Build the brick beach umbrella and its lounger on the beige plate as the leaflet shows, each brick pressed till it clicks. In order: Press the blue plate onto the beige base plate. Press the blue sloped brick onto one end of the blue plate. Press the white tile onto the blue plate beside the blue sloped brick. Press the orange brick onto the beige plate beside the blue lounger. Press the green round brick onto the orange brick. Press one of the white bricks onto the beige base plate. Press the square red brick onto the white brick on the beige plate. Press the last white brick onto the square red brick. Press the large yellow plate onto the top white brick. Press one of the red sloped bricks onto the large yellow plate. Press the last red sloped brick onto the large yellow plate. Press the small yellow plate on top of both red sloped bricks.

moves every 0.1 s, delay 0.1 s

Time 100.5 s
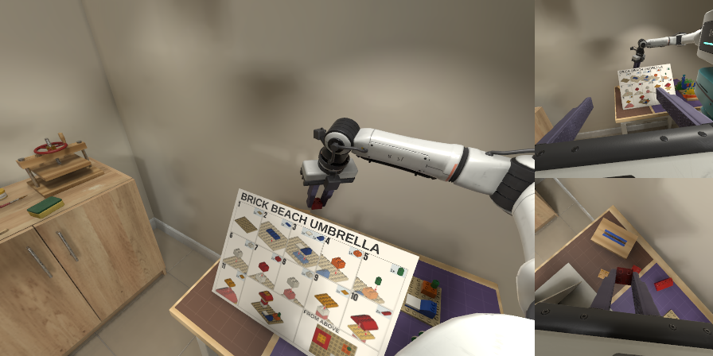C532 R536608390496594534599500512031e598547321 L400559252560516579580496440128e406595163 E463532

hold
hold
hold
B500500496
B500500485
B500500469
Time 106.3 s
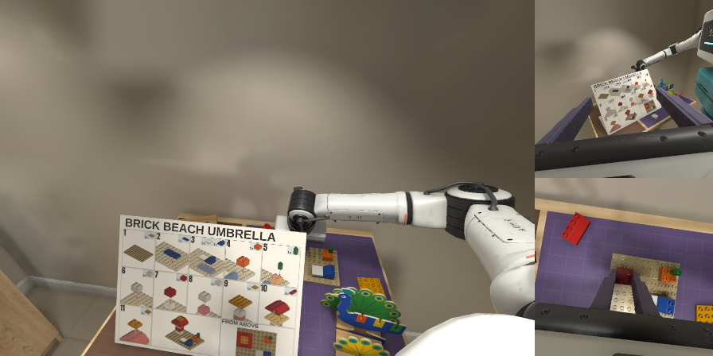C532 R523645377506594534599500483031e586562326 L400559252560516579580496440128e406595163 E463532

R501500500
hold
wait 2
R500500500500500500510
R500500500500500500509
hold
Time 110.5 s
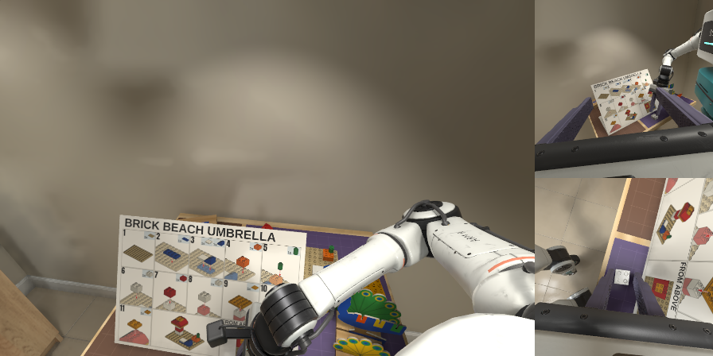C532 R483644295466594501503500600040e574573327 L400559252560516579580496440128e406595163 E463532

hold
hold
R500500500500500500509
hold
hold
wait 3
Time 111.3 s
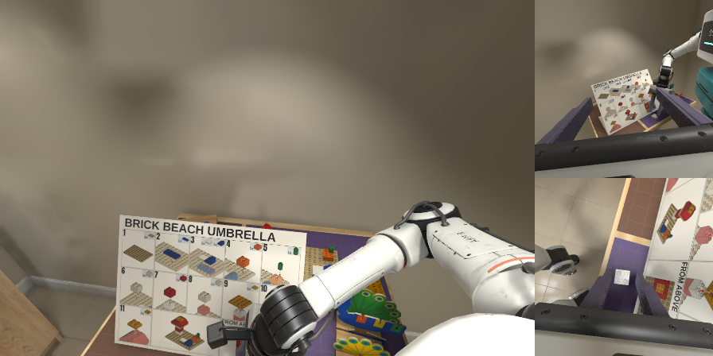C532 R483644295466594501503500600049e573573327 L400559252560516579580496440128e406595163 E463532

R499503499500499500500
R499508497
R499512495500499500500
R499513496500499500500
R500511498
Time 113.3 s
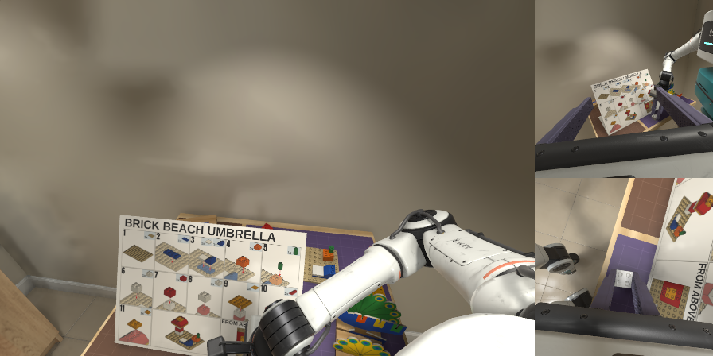C532 R483651293466594500501500600031e573576325 L400559252560516579580496440128e406595163 E463532

R499476502500503500500e497489507
R497464504500506500500
R495455509500510500500
R493450515499514499500
R492449520499517500500
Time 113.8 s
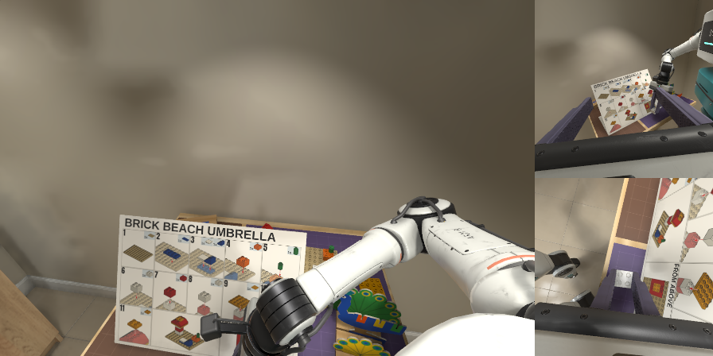C532 R481635295466594503510500600031e571571329 L400559252560516579580496440128e406595163 E463532

R493450525499519500500
R497452528499520500500
R502454530500521500500
R508454531500521500500e502475507
R514455531500520500500e508473505
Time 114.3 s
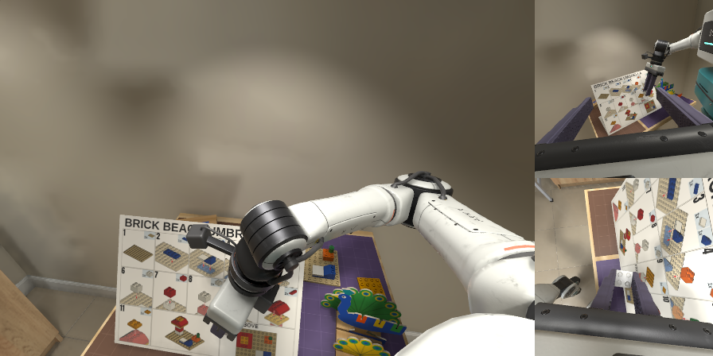C532 R480608309469594514545502590031e566561334 L400559252560516579580496440128e406595163 E463532

R519457531500519500500
R523459532500519500500
R527462534500520500500
R530467536500520500500
R532474538501521499500
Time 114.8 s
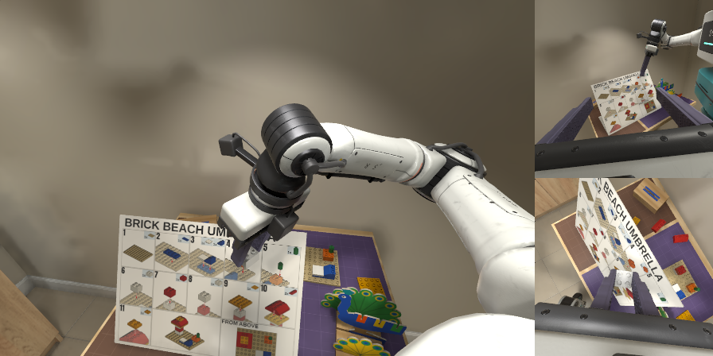C532 R491584327475594524574503567030e574548334 L400559252560516579580496440128e406595163 E463532

R533482540501522499500
R532492543501522499500
R531504545500522499500
R528516544500522499500
R525525543501521499500
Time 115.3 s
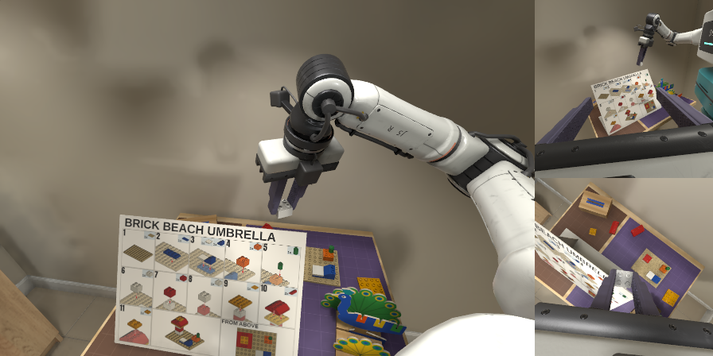C532 R508577349487594531595502531031e586544330 L400559252560516579580496440128e406595163 E463532

R521534540501519499500
R518541536501517499500
R515547531501515499500
R512551526501512499500e501509498
R508555521501510500500
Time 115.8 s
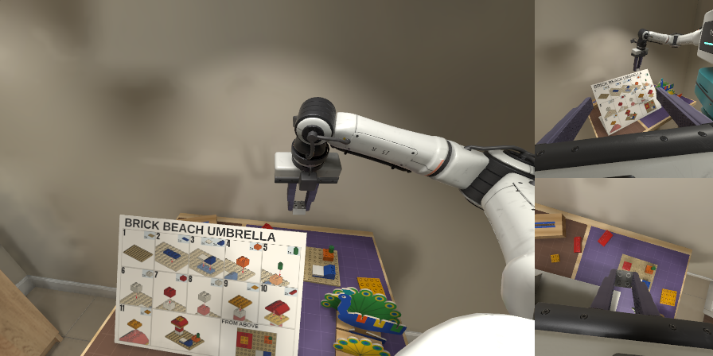C532 R520596370501594533600500496030e590548327 L400559252560516579580496440128e406595163 E463532

R505557516501508500500
R503556510501505500500
R501550505501503500500
R499540502
R499529500500500501500
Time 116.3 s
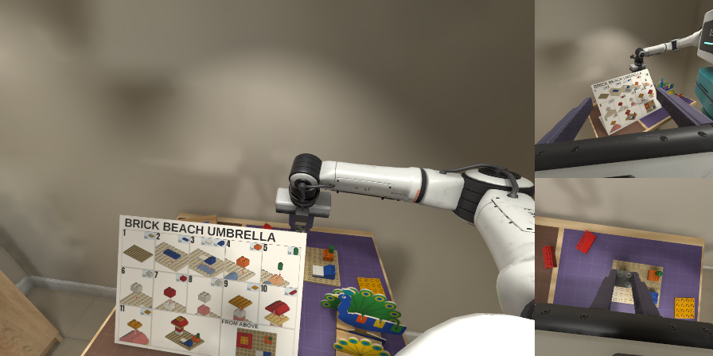C532 R524626378507594534598499482030e588556326 L400559252560516579580496440128e406595163 E463532

R499518499
R500510500
R500505500
hold
hold
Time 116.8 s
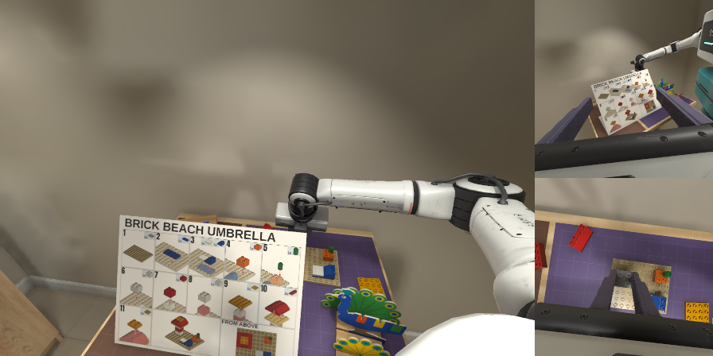C532 R524635378506594534598500482030e588559326 L400559252560516579580496440128e406595163 E463532

hold
R499504500
R499509499
R500510499
R500507501
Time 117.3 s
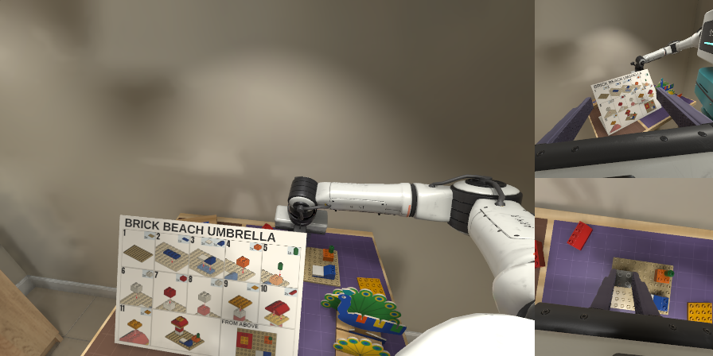C532 R523638378506594533598500482030e587560326 L400559252560516579580496440128e406595163 E463532

R500503502
R500501502
R499501501
R498502498
R500502497
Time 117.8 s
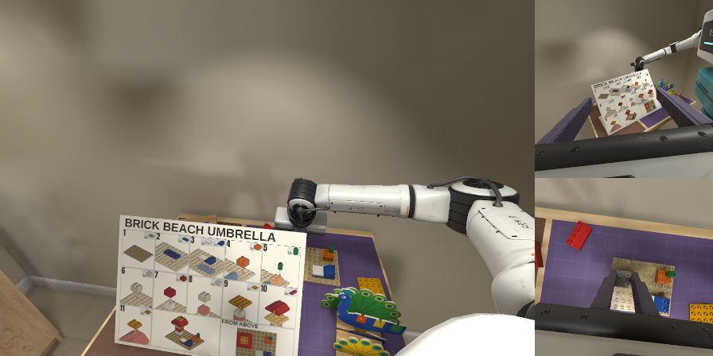C532 R523639378506594534598500482030e587560326 L400559252560516579580496440128e406595163 E463532

R503502498
R503505499
R502508500499500499500
R502511499
R502513499
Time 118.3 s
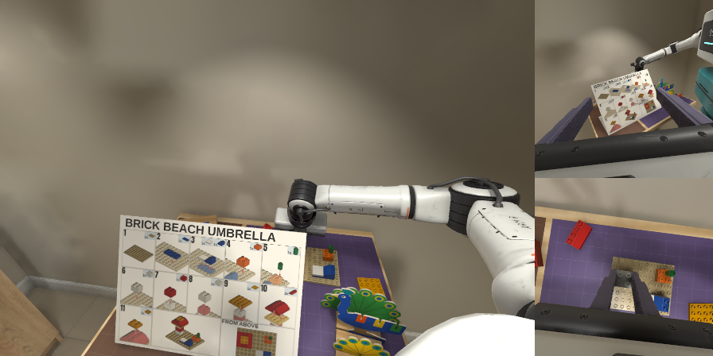C532 R523639378506594534598500482030e587561326 L400559252560516579580496440128e406595164 E463532

R502514499
R502513499
R502509499
R501505500
hold
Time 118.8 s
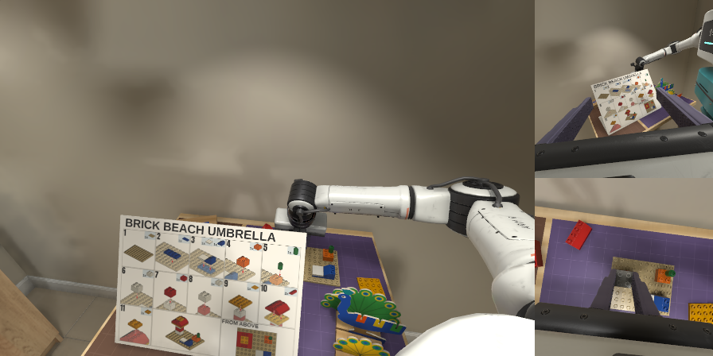C532 R523639378506594534598500482030e587561326 L400559252560516579580496440128e406595163 E463532

R501504500
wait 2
R501500500
R501495500
R500493501
R500494501
R500497500
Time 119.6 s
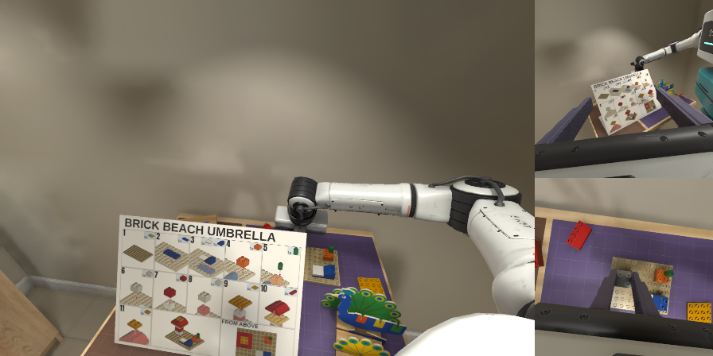C532 R524637378507594533598499482030e587560326 L400559252560516579580496440128e406595163 E463532

hold
hold
R500502501
R500505501500501500500
R500507500
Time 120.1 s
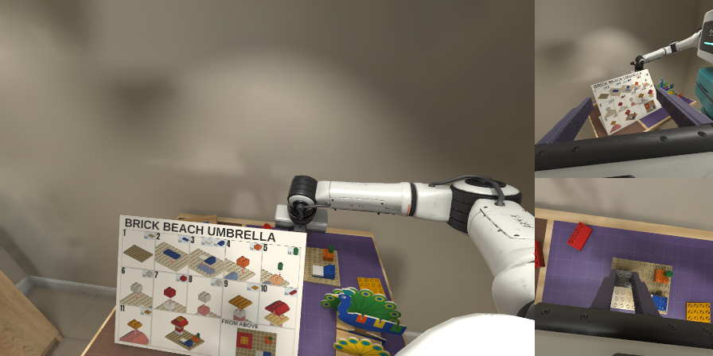C532 R524637378507594533598499482030e587560326 L400559252560516579580496440128e406595163 E463532

R500506500
R499504501
R498502501
R499501499
R501501497
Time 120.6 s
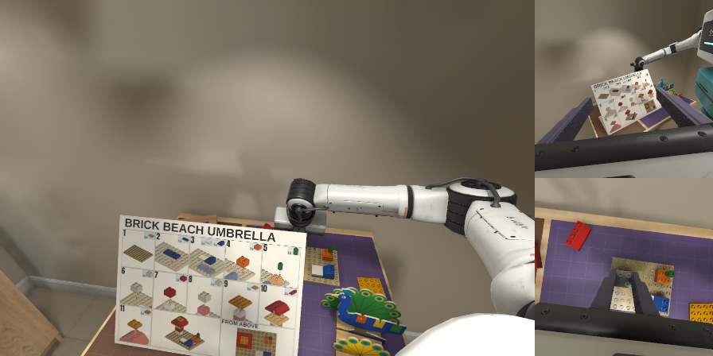C532 R523639378507594533598499481030e586561326 L400559252560516579580496440128e406595163 E463532

R503501498
R504502501500500500500
R502504501
R500507500
R500510499499500499500
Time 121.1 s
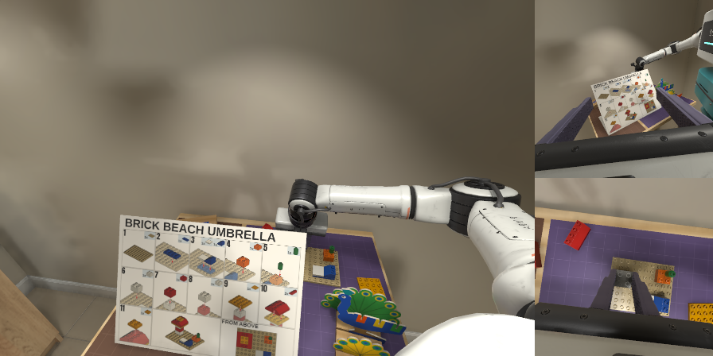C532 R524639378507594534598500481030e587561326 L400559252560516579580496440128e406595163 E463532

R501511498
R501510498
R501509498e498498502
R500505499e498498502
R499502500499500500500
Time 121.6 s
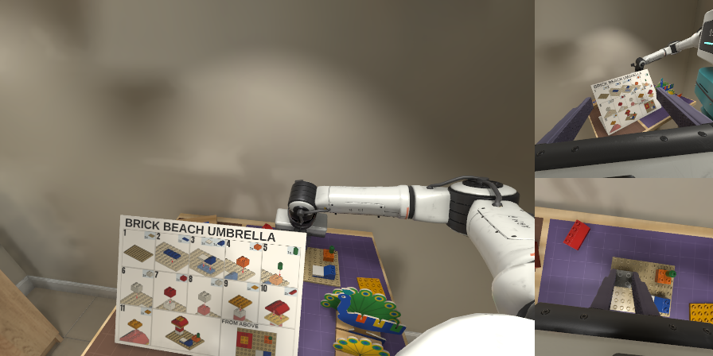C532 R524640378507594534598500481030e587560326 L400559252560516579580496440128e406595163 E463532

R499501500
hold
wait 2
Re501510496
Re501518493
Re500519493
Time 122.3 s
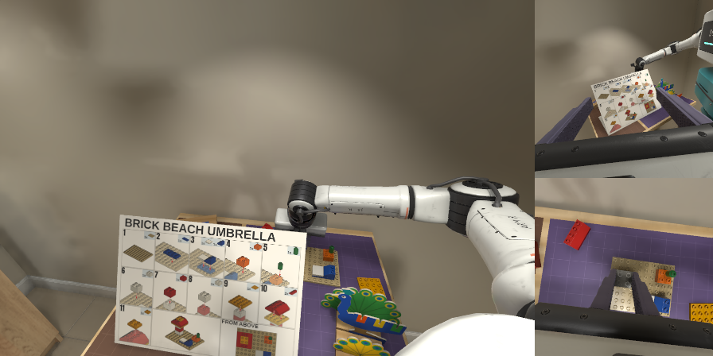C532 R524640378507594533598500481030e587562326 L400559252560516579580496440128e406595163 E463532

Re499518493
Re498519492
Re497521491
Re496522491
Re495522490
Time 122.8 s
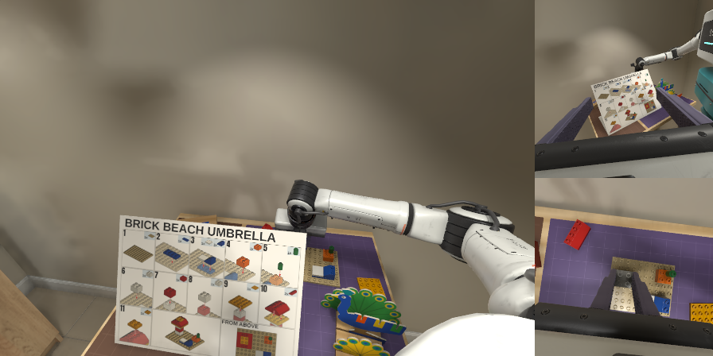C532 R524640378506594533598500481030e586572321 L400559252560516579580496440128e406595163 E463532

Re493523489
Re492523489
Re494517492
hold
hold
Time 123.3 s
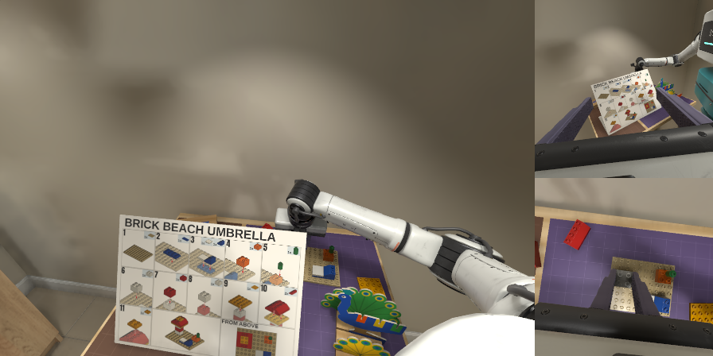C532 R524640378506594533598500481030e583583316 L400559252560516579580496440128e406595163 E463532

R500501500500500500540
R500501500500500500540
R500501500500500500540
R500501500500500500540
R500499501500500500533
R500499501
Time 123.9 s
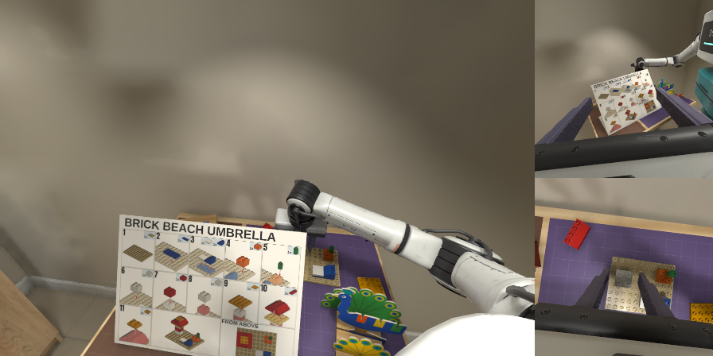C532 R524640378506594533598500481069e583583316 L400559252560516579580496440128e406595163 E463532

hold
hold
hold
hold
R500499500
R500492500
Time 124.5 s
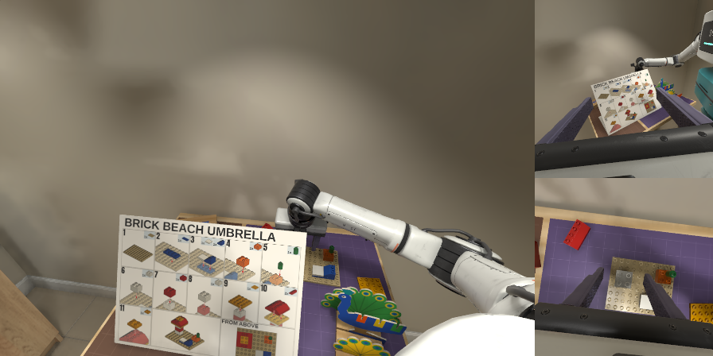C532 R524640378506594533598500481080e583583316 L400559252560516579580496440128e406595163 E463532

R501483500
R506474497
R513467492499499500500
R529475484497498500500
R544490476496497501500e548470482
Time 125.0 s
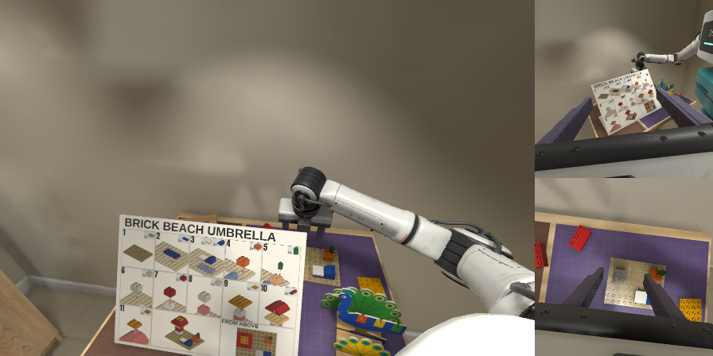C532 R527629376506594533598500482080e586579317 L400559252560516579580496440128e406595163 E463532

R540499478496497501500
R526502485e528470489
R518503490498499500500e520468494
R517503491498499500500e518457497
R518502490498499500500e513440502
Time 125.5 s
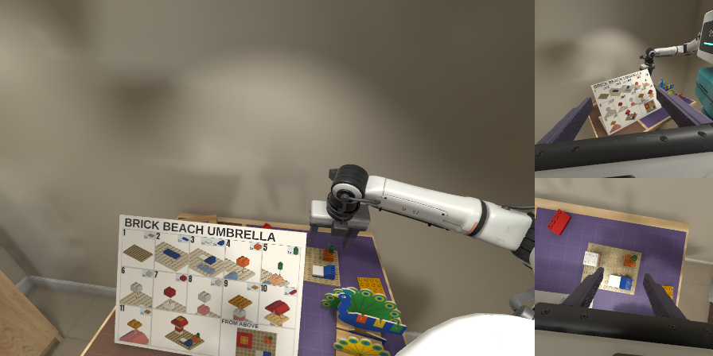C532 R544627367504596529599500486080e606562310 L400559252560516579580496440128e406595163 E463532

R516502490498499500500e504420507
R519503487498498500500e491410507
R529503484498498500500
R537503482497499501500
R538510480497498501500
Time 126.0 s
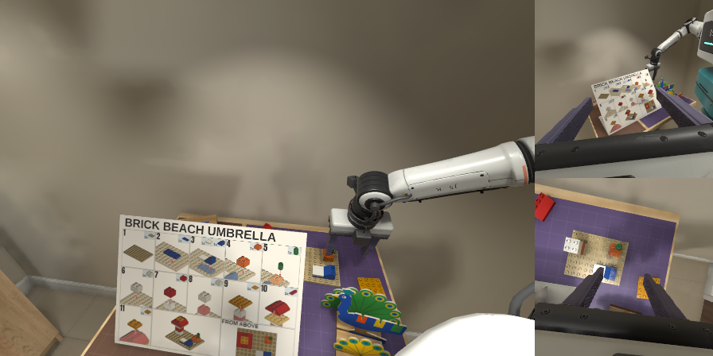C532 R555629360503597525599499489080e607522311 L400559252560516579580496440128e406595163 E463532

R539521479497498500500
R530529483497498500500
R517531491
R507527496
R502517498
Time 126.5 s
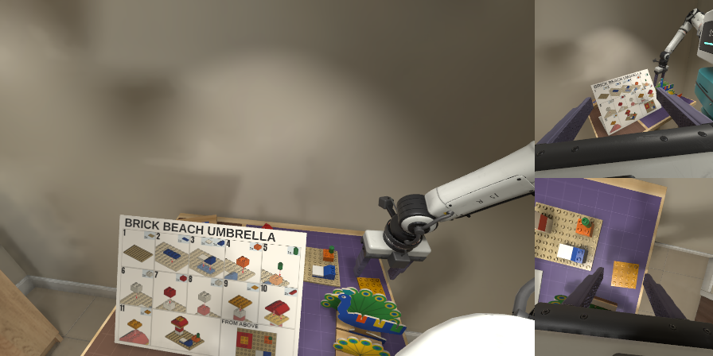C532 R572640351501598521600500492080e607515308 L400559252560516579580496440128e406595163 E463532

R500508500
hold
hold
R500501500
R500505500500499500500
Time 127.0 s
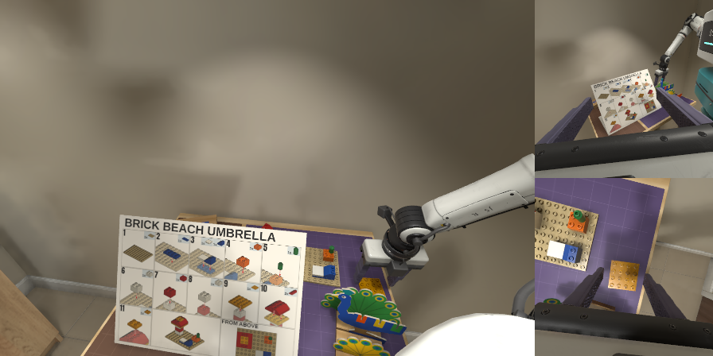C532 R572645351502598521600500492080e608519309 L400559252560516579580496440128e406595163 E463532

R501511500
R501513501500499500500
R501512501500499500500
R500509500
R500507500
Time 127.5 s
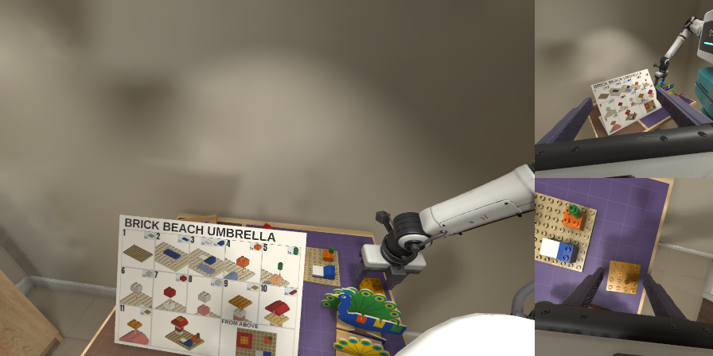C532 R573650351501598521600500494080e609524309 L400559252560516579580496440128e406595163 E463532

hold
hold
hold
R499500500500500500460
R499500500500500500460
R500500500500500500460
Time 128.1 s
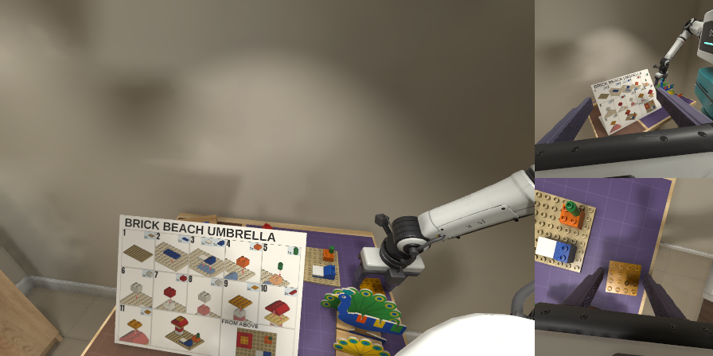C532 R573652351501598521600500494080e609527310 L400559252560516579580496440128e406595163 E463532

R500500500500500500460
R500500500500500500460
R500500500500500500490
R500495500500500500490
R500487500500500500490
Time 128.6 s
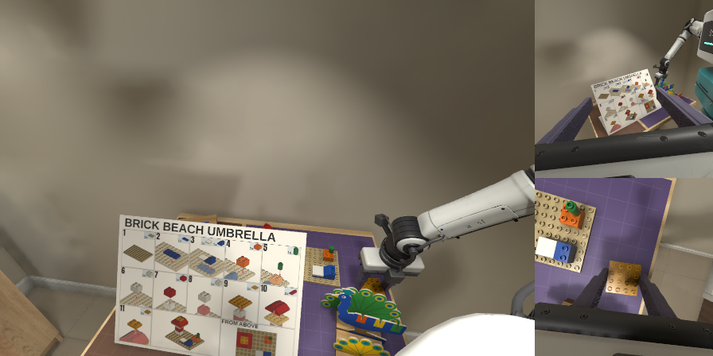C532 R573652351501598521600500494063e609527309 L400559252560516579580496440128e406595163 E463532

R501477500500501500500
R504466500499502500500e490461495
R514461502499504500500
R527463504500508500500
R540470506500511500500
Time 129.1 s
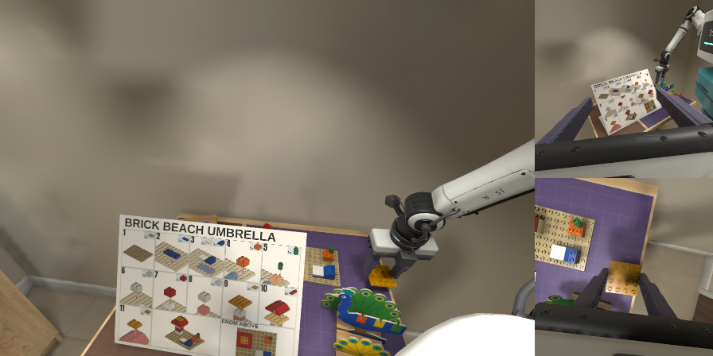C532 R577636352502598521599500489063e605510307 L400559252560516579580496440128e406595163 E463532

R550479508500513500500
R553484509500513500500
R551486508500512500500
R544487506499510500500
R535487505499507499500
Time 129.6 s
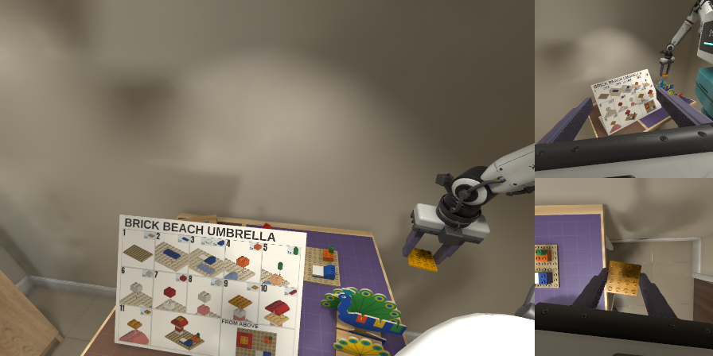C532 R604625355506598520594501466063e606500297 L400559252560516579580496440128e406595163 E463532

R525489503500504499500
R515492502
R507495501
hold
hold
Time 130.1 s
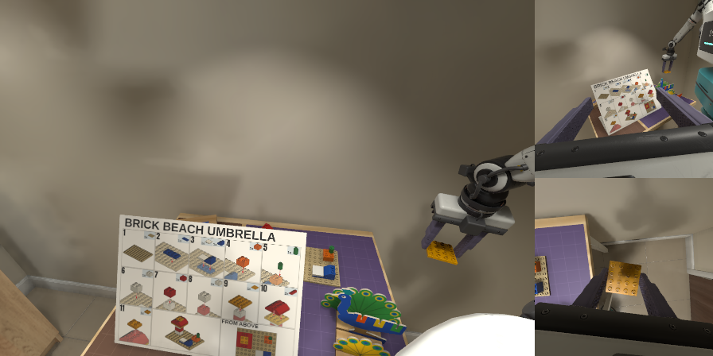C532 R613620357508598519592500462063e609500292 L400559252560516579580496440128e406595163 E463532

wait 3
R499501500
R496502499
R492504499500501500500e501503502
R487506499e503505502
R482508500e503507503
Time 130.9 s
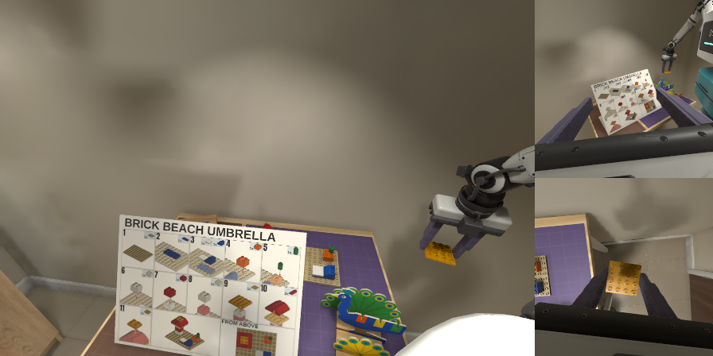C532 R612621356508598519592500461063e609500292 L400559252560516579580496440128e406595163 E463532

R478509500e504510503
R473509500e507514502
R467508501e510520502
R461507502e513527502
R458503506500499500500e512533505
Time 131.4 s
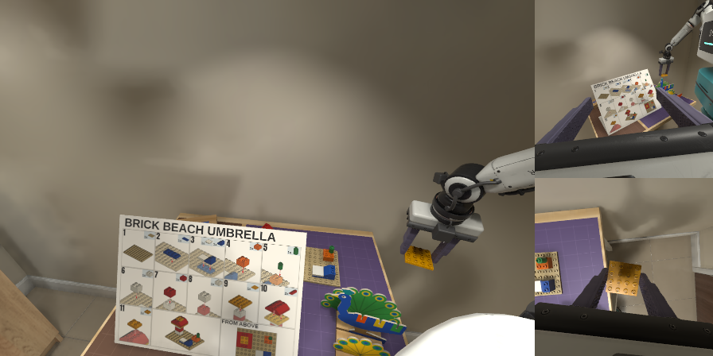C532 R598626357508598519592500461063e612507294 L400559252560516579580496440128e406595163 E463532

R458498508500498500500e510535507
R458494509500498501500e506536510
R457490510500498501500e501536514
R457485511500497500500e496535518
R458479514e492532521
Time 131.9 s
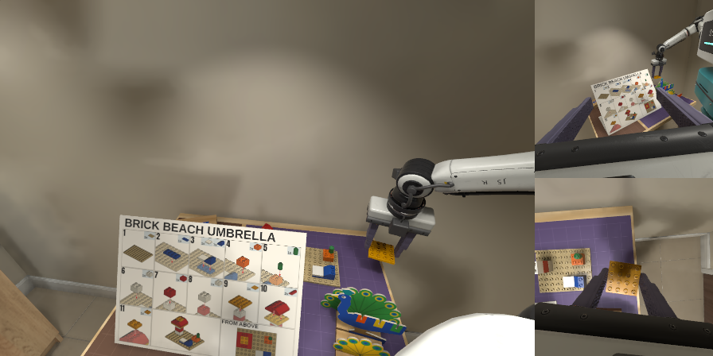C532 R575624361507598519593500463063e617526299 L400559252560516579580496440128e406595163 E463532

R459473515500498500500e487527524
R461467515e482523525
R464462515e479518526
R467459514e477514527
R471457512500501500500e476507526
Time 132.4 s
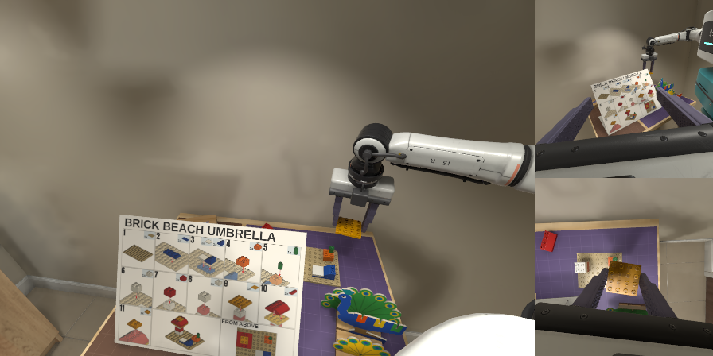C532 R553608369507598519594500466063e609540312 L400559252560516579580496440128e406595163 E463532

R476457510500502500500e476502523
R480458508501502500500
R484462506500503500500
R487467504500503500500
R490473502500502500500
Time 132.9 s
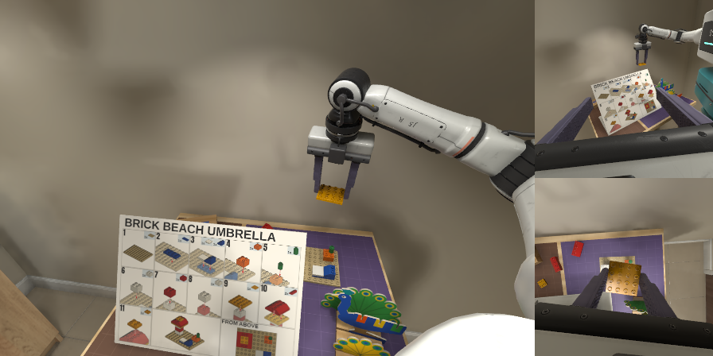C532 R540585374507598519593500463063e596542324 L400559252560516579580496440128e406595163 E463532

R494480501500502500500
R497489500
R499496500
hold
hold
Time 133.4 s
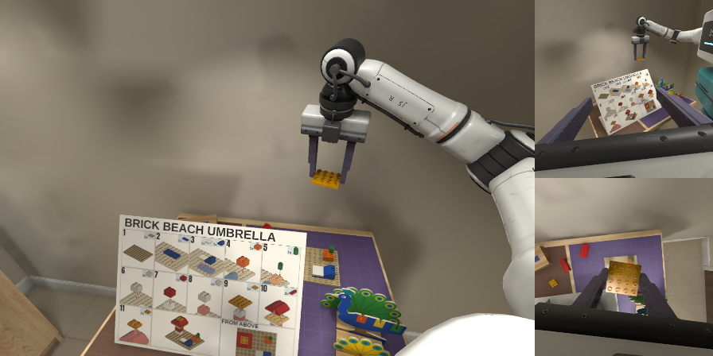C532 R537575375508598519592500460063e590540327 L400559252560516579580496440128e406595163 E463532

hold
B500500504
B500500513
R499500500500500499500 B500500524
L499500499 B500500535
B500500545
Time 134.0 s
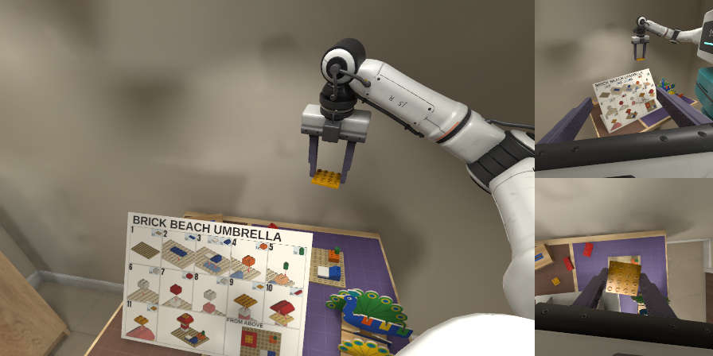C532 R537575375508598519592500460063e590540327 L400559252560516579580496440128e405595163 E463532

R499500500 B500500553
L500500499 B500500561
R499500500 B500500567
B500500572
R499499500 B500500575
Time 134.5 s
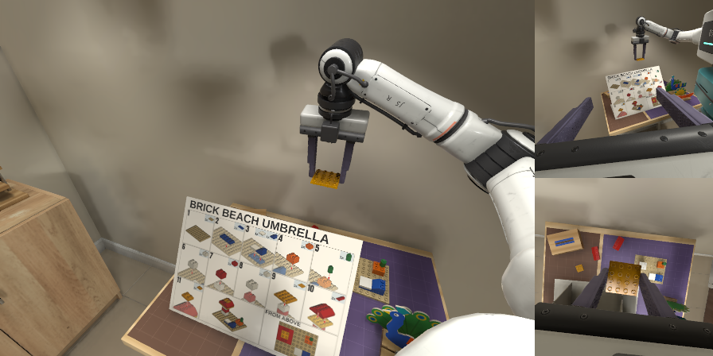C532 R536575375509598519592500460063e590541327 L400559252560516579580496440128e406595163 E463532

B500500578
B500500578
B500500577
B500500574
B500500570
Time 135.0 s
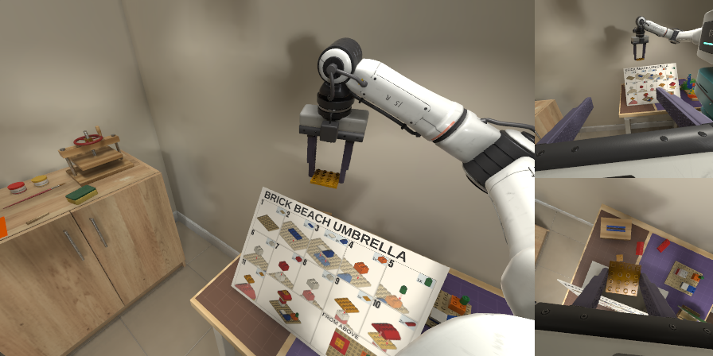C532 R536575375509598519592499460063e589540328 L400559252559516579580496440128e406595163 E463532

B500500564
R500500500501500501500 B500500557
R501500500 B500500549
B500500540
B500500530
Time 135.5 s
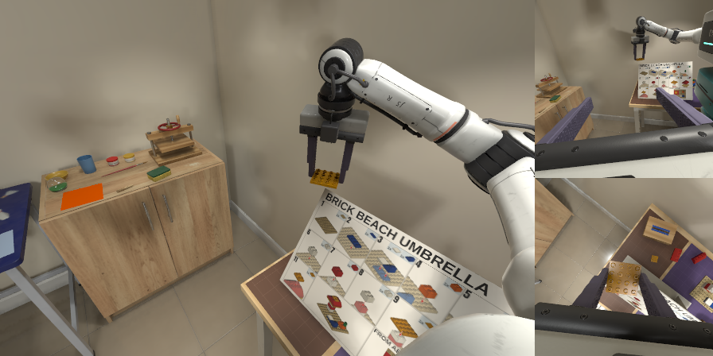C532 R536575375508598519592500460063e590540327 L400559252559516579580496440128e406595163 E463532

R501501500 L500500501 B500500520
B500500509
R502500500 L501500501 B506500502
B517500499
B523500500
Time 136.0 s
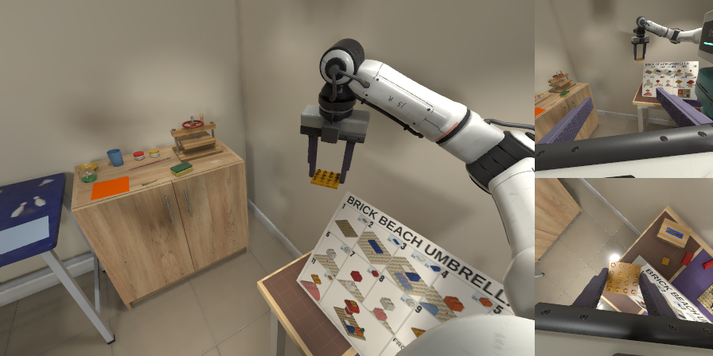C532 R537575375508598520592501460063e590541328 L400559252559516579580496440128e405595163 E463532

R498502502499500499500 B519500500
B508500498
B500500491
B498500481
B499500470
